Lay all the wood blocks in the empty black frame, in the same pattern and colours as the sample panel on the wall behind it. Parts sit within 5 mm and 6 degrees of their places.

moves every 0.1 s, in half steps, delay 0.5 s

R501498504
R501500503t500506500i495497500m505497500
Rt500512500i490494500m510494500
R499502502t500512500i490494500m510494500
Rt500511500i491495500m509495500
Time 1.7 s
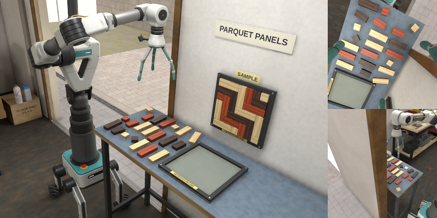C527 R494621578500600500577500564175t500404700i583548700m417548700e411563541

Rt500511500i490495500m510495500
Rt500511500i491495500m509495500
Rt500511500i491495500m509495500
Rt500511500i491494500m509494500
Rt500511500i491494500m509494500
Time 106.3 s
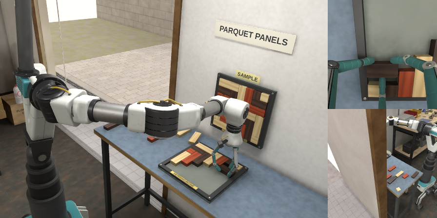C527 R574691487500600500475500597044t500473699i523513699m473516700e500601434

R511490518516500484500t500498500m500500499
R515494519t500498500i502501500
R512496516
R507494511
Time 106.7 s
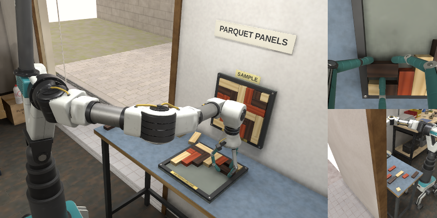C527 R575691487507599507474495597049t500471699i525515699m471517700e498602428

R502482507497500503500
R498468506494500506500
R484462516494504506500
R463468530496508507500
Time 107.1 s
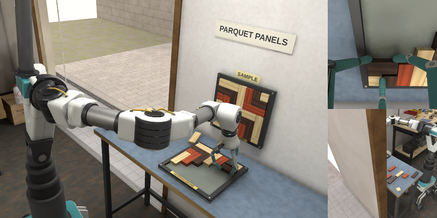C527 R578690491516597516474489596054t500467699i529517699m471517699e494602422

R430480555498514508500
R402488578498518508500e502490507
R384494594498520508500e506488514
R378496602496522507500e509484524
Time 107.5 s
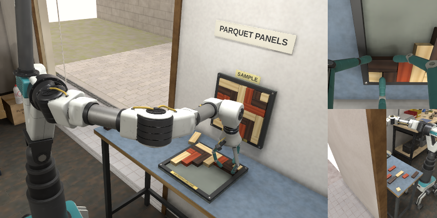C527 R578686492514598513474490596054t500467699i529517699m471517699e496601425

R376498601496522507500e514488534
R373498603498522508500e518486543
R374496601498522508500e518488548
R373496603498522508500e520484557
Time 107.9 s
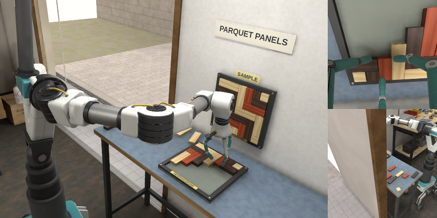C527 R564684503511599511484491598054t500467699i529517699m471517699e496599426

R376496601498522508500e522482570
R376498601495522509500e523484581
R376498601495522509500e521482586
R376498601495522509500e519486592
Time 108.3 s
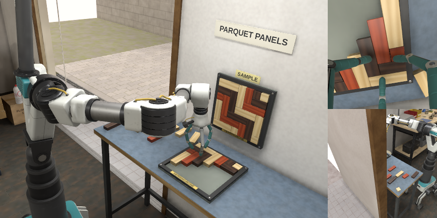C527 R546684518509599508495493600054t500467699i529517699m471517699e498597430

R384504595496522507500e515488597
R396510584496522507500e512492590
R419516565496520505500
R444516543498516506500
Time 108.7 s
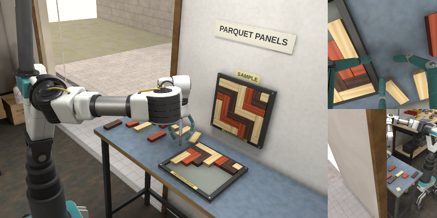C527 R522684537505600504510496599054t500467699i529517699m471517699e502593446

R469512524
hold
hold
R496498501500500500500
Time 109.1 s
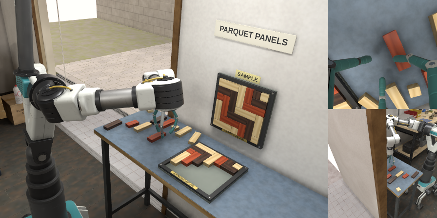C527 R506685550502600501521499598054t500467699i529517699m471517699e504591458

hold
hold
R498514499t500499500i501500500
R498528499
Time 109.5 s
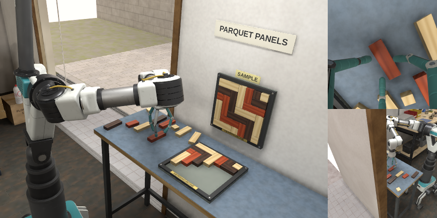C527 R501688554500600500526500596054t500467699i529517699m471517699e505591465

R498534499
R498526499
R498514499
hold
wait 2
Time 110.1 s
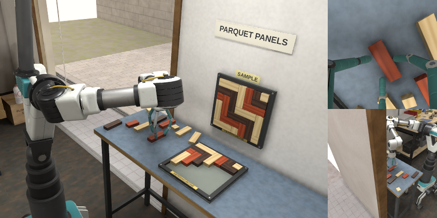C527 R501691554500600500526500596055t500466699i530517699m471517699e505593466

R497498501
hold
hold
hold
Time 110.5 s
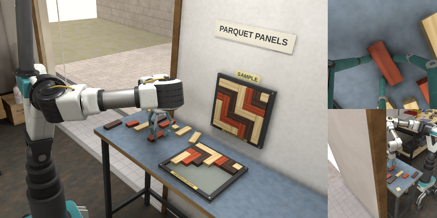C527 R501693554500600500526500596055t500466699i530517699m471517699e505594466

R497500501
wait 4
Rt500504500i496498500m504498500
hold
Rt500504500i496498500m504498500
Rt500504500i496498500m504498500
